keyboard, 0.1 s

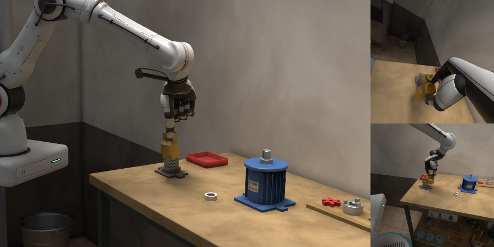R -40 424 1945, 0 100 0, 3 0 100, 20, tips 21 37 176, 21 93 178, 9 64 89, -14 60 79, -31 60 72. Base. Camera 585, 0 20 98, 100 -2 0

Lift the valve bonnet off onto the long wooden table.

> f18 s11 x15
